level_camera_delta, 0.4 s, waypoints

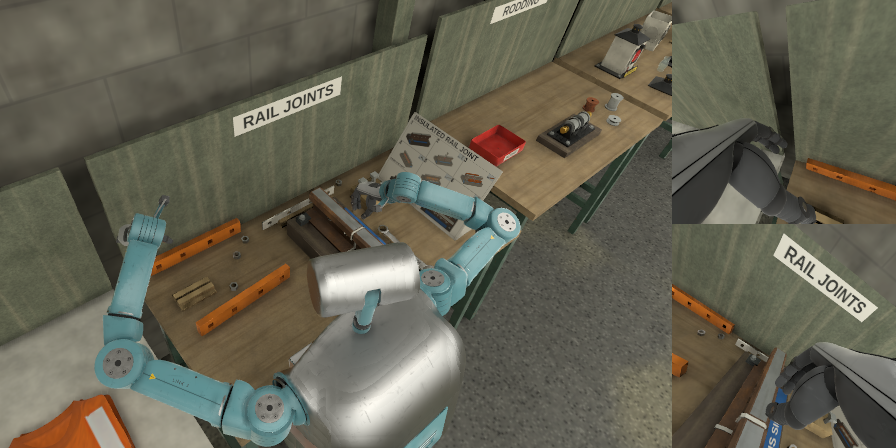R 161 1065 1033, -17 99 0, -54 -9 84, 24, tips 15 27 124, 21 66 125, 4 66 125. L -404 1004 825, 23 85 48, 97 -18 -14, 85, tips 15 3 124, 24 -96 125, 6 -99 125. Base. Camera 1329, 6 74 67, 100 -8 0

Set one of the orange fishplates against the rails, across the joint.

R490430490479540546500t500501500i501499500m500500500 L470600530500500500498t500499500i500500500m500503500 B500500500
